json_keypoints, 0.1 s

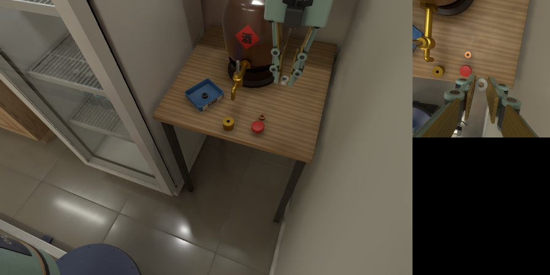R 733 -530 242, 0 -1 -100, 0 -100 1, 21. Base. Camera 207 -575 720, 49 28 -83, 37 -92 -9
{"arm": {"points": [732.8, -529.2, 361.6, 733.4, -509.4, 241.4, 733.2, -550.7, 241.7]}, "base": [0.0, 0.0, 0.000]}

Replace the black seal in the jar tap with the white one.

{"arm": {"points": [755.6, -476.5, 366.6, 755.4, -460.4, 246.6, 755.3, -492.1, 246.5]}, "base": [0.0, -0.1, 0.000]}
